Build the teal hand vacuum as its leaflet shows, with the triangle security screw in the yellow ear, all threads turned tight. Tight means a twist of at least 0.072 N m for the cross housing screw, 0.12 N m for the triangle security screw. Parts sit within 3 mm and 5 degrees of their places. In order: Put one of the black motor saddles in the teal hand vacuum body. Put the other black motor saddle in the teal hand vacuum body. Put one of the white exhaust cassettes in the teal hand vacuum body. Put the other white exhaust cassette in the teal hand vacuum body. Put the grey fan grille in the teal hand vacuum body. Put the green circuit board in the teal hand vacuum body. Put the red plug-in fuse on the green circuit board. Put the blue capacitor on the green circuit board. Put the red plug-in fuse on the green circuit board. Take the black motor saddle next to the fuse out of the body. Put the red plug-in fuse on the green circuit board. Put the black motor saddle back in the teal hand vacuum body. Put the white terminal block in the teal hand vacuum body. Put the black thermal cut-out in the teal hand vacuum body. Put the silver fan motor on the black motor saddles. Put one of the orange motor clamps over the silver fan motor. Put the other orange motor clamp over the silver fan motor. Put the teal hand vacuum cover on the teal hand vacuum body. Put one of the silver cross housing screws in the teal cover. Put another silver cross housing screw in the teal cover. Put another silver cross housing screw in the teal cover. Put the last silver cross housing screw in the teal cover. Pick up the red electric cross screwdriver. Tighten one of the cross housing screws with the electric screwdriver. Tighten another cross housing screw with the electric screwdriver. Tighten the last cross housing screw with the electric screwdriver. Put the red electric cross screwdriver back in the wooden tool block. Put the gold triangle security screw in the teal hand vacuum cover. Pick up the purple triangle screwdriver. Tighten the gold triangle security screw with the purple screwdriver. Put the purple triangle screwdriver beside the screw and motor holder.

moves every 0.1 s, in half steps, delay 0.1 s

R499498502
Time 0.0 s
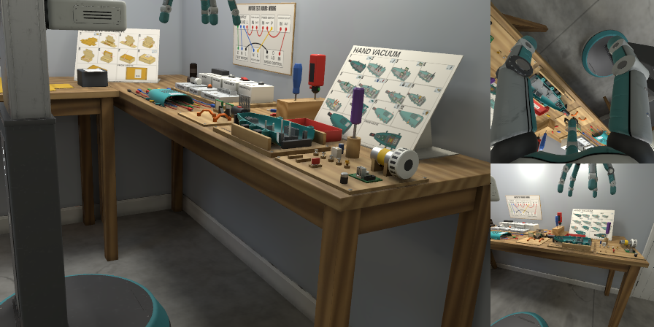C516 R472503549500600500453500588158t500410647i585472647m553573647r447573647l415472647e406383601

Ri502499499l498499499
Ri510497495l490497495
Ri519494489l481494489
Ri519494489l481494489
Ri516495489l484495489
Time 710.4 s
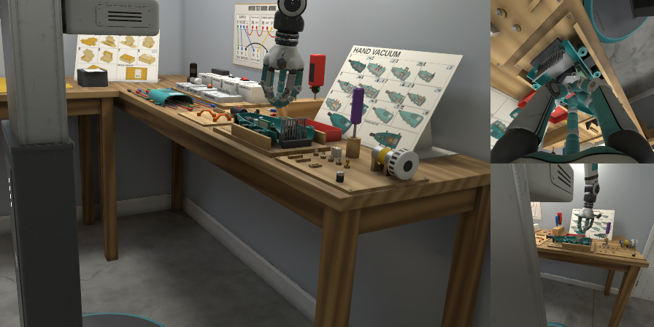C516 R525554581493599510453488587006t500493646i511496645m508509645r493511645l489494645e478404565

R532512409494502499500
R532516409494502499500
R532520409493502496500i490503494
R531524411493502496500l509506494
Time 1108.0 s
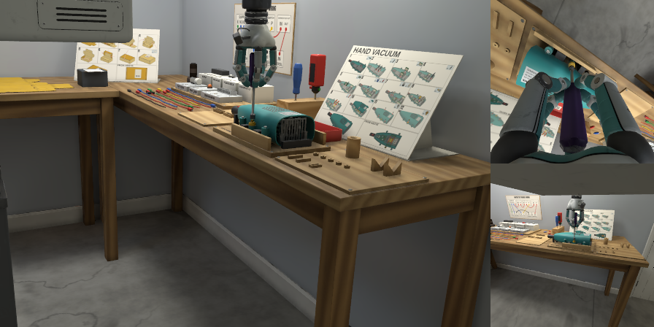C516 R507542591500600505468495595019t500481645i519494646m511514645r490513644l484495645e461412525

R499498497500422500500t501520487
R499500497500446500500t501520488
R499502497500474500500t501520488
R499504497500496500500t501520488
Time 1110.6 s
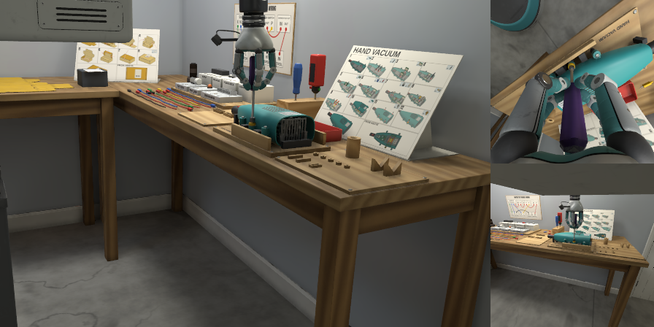C516 R507544591506600500593495536019t500481645i519494646m511514645r490513644l484495645e460414527

R499498497502600501500t501520487
R500498496500602500500t501520488
R499498497500604500500t501520488
R499498497500606500500t501520488
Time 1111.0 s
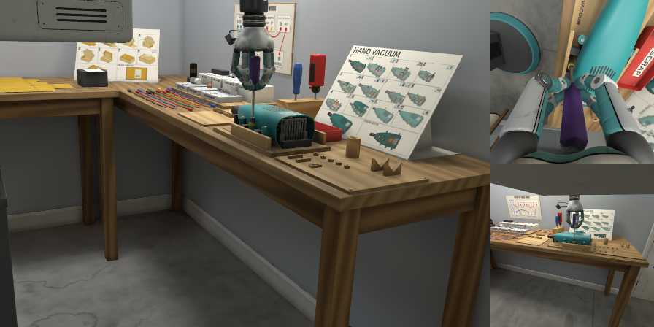C516 R507544591504600496592495462019t500481645i519494646m511514645r490513644l484495645e461415528

R499498497500608500500t501520488
R498498496501608498500t501520488
R498498496501608498500t501520488
R499498497500606500500t501520488
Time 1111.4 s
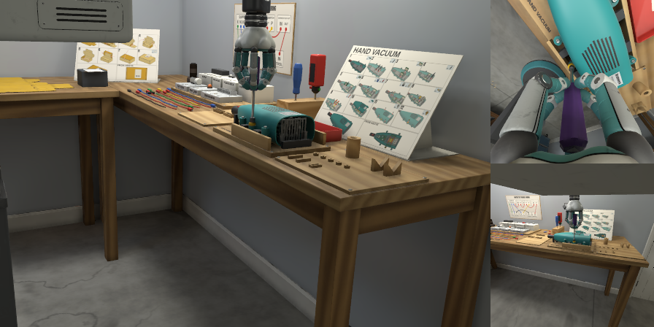C516 R507544591501600494536495407019t500481645i519494646m511514645r490513644l484495645e462416529

R501498498500606500500t501520488
R499496497500594500500t501520488
R498492496500552500500t501520488
R497488498500512500500t501520488
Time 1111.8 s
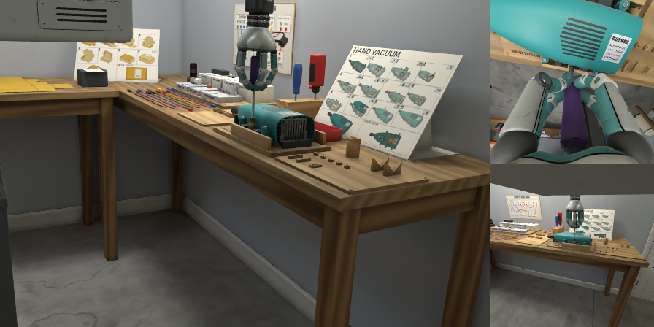C516 R507544591497600495466494406019t500481645i519494646m511514645r490513644l484495645e463417528

R498486499500494500500t501520488
R499488497500478500500t501520488
R499494497500440500500t501520488
R499496497500404500500t501520488
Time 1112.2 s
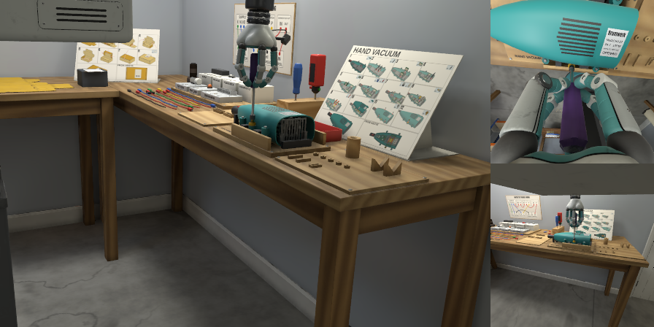C516 R507542591497600495477494403019t500481645i519494646m511514645r490513644l484495645e462416528

R499498497500390500500t501520488
R499496497502388501500t501520488
R500496496502390501500t502520488
R500496496501392498500t502520488
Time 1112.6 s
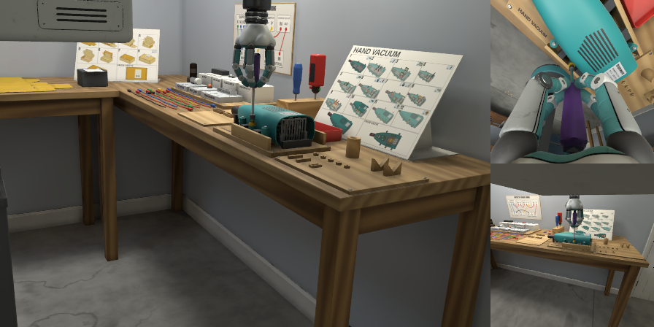C516 R507542591501600495555495417019t500481645i519494646m511514645r490513644l484495645e461415528

R499498497501396498500t502520488
R498498496500398500500t502520488
R499498497500398500500t502520488
R499498497500398500500t502520488
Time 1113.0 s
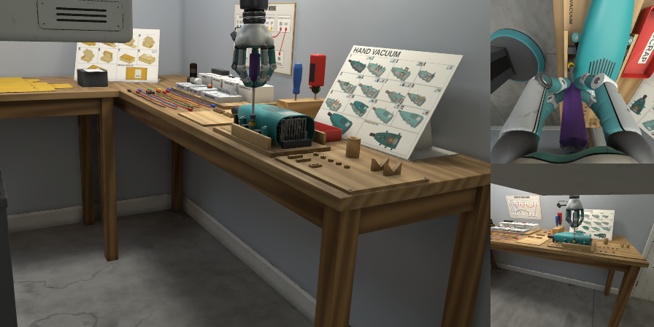C516 R507542591505600497598495480019t500481645i519494646m511514645r490513644l484495645e460413527

R501496498500398500500t502520488
R500496496500400500500t502520488
R499498497500402500500t502520488
R499498497500402500500t502520488
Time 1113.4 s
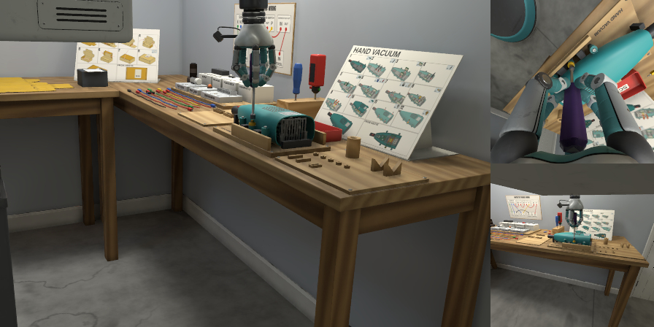C516 R507542591505600501584495553019t500481645i519494646m511514645r490513644l484495645e460412526

R499498497500404500500t502520488
R499496497500406500500t502520488
R498496499500406500500t502520488r507490494
R498496499500406500500t502520488
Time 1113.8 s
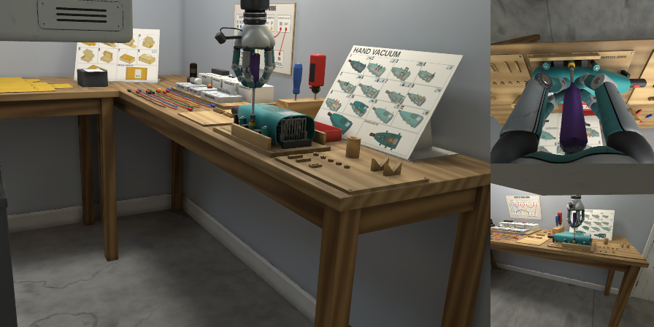C516 R507542591503600504528495596019t500481645i519494646m511514645r490513644l484495645e461412525

R499498497500404500500t502520488
R499498497500402500500t502520488r507489493
R499498497500410500500t502520488
R498498496500424500500t502520488
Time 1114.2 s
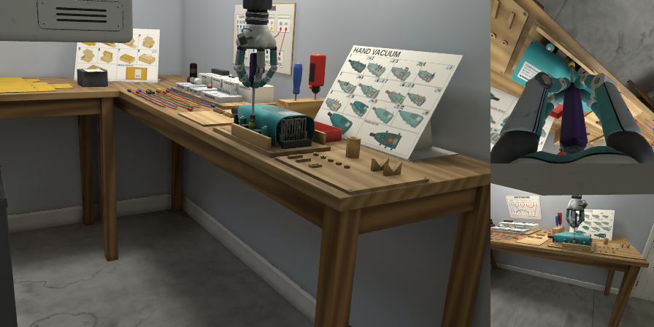C516 R507542592499600505458495591019t500481645i519494646m511514645r490513645l484495645e462413525

R498500496500448500500t502520488
R499502497t502520488
R499504497500498500500t502520488
R499506497501506498500t502520488
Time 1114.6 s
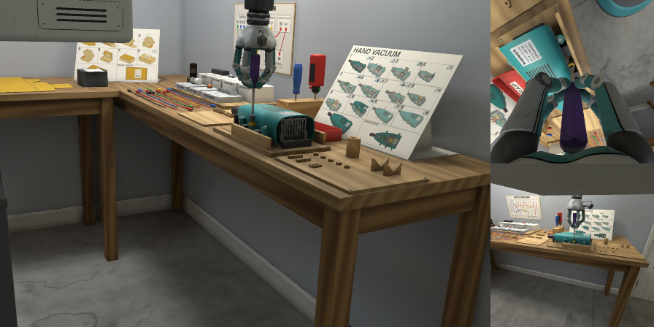C516 R507543591497600504433495574019t500481645i519494646m511514645r490513645l484495645e462414526

R499504497501510498500t502520488
R499502497500510500500t502520488
R499498497500508500500t502520488m493485491
Rt502520488
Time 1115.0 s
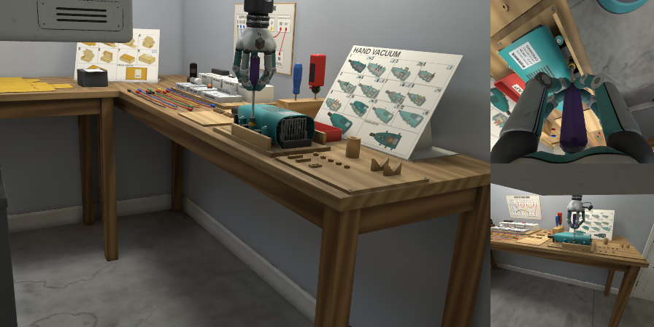C516 R507544591498600505437495578019t500481645i519494646m511514645r490513645l484495645e462414526

R499498497t502520488
Rt502520488
Rt502520488
R499498497502506501500t502520488
R499498497502522501500t502520488
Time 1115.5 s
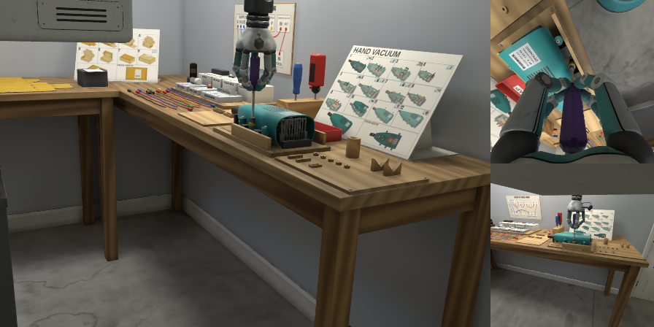C516 R507544591498600505439495579019t500481645i519494646m511514645r490513645l484495645e462414526

R499498497500544500500t502520488
R498498496500572500500t502520488
R498498496500590500500t502520488
R500498496500596500500t502520488
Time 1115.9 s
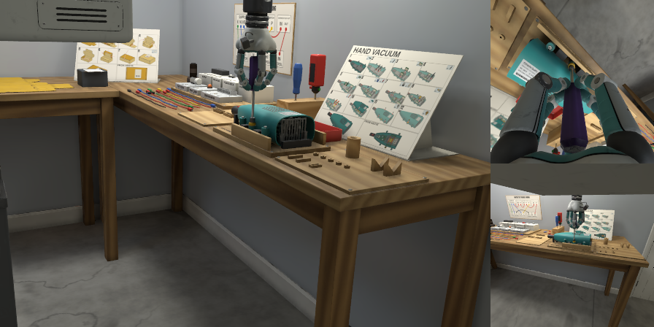C516 R507544591501600505484495599019t500481645i519494646m511514645r490513645l484495645e462413526

R499498497500598500500t502520488
R499498497500598500500t502520488
R499498497500598500500t502520488
R498498496500598500500t502520488
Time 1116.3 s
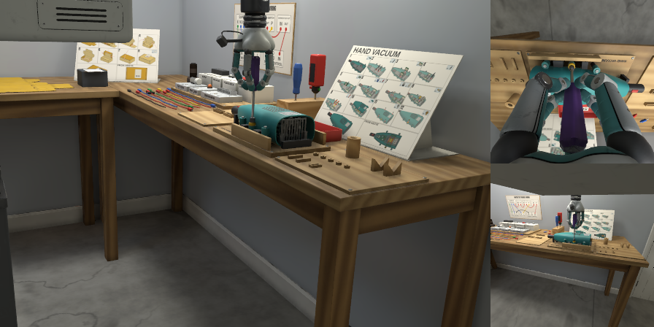C516 R507544591504600503555495584019t500481645i519494646m511514645r490513645l484495645e461413526

R498498496500598500500t502520488
R499498497500598500500t502520488
R499498497500598500500t502520488
R498498496500598500500t502520488
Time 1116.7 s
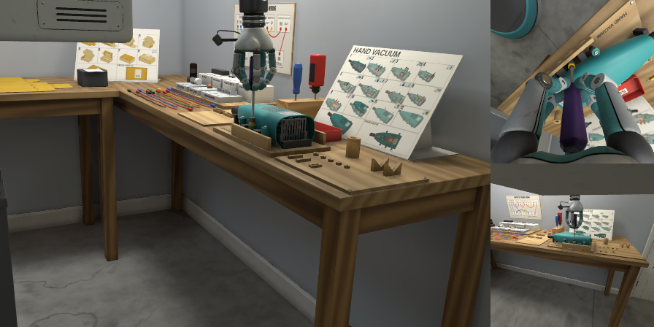C516 R507544591505600499597495525019t500481645i519494646m511514645r490513645l484495645e460414527

R499498497501600498500t502520488
R499498497501602498500t502520488
R498498496500604500500t502520488
R499498497502606501500t502520488
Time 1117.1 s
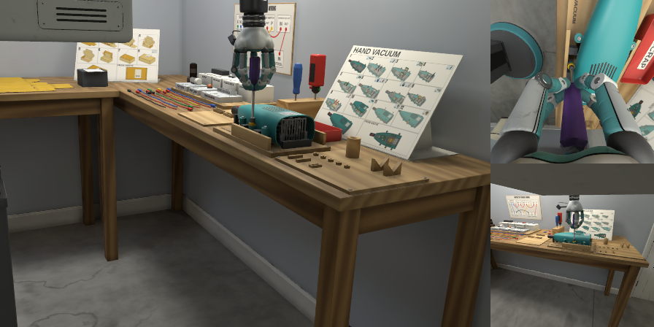C516 R507544591504600496587495451019t500481645i519494646m511514645r490513645l484495645e461415528

R499498497502608501500t502520488
R499498497500608500500t502520488
R499498497500608500500t502520488
R499498497500608500500t502520488
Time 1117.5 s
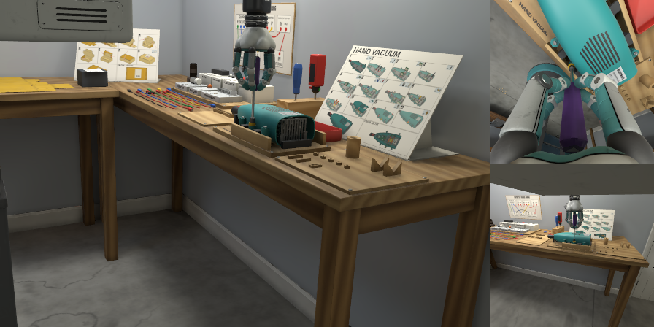C516 R507544591499600495524495403019t500481645i519494646m511514645r490513645l484495645e462417529

R498498496500606500500t502520488
R499498497500590500500t502520488
R499498497500550500500t502520488
Rt502520488
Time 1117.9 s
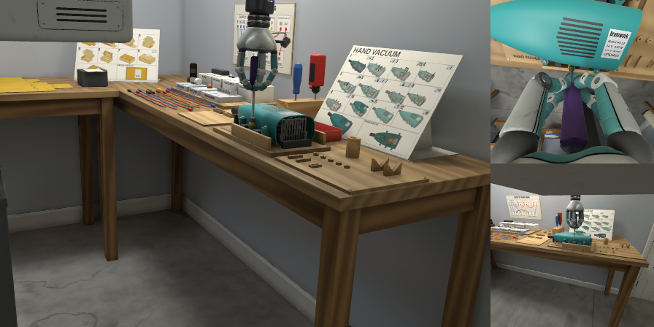C516 R507544591496600496464495407019t500481645i519494646m511514645r490513645l484495645e463417528

Rt502520488
Rt502520488
R499496497t502520488
R499492497501496498500t502520488
R499488497501494498500t502520488
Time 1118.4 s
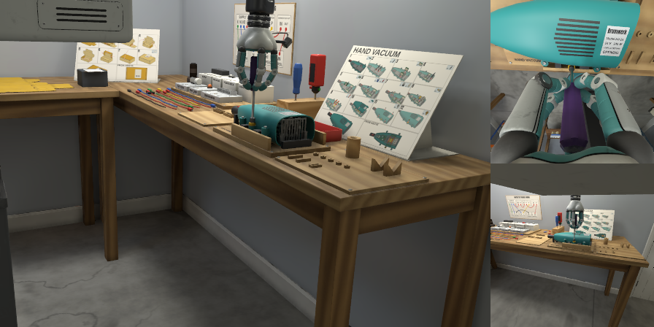C516 R507544591496600496464495407019t500481645i519494646m511514645r490513645l484495645e463417528

R497486498500494500500t502520488
R499488497500476500500t502520488
R499494497500436500500t502520488
R499496497500402500500t502520488
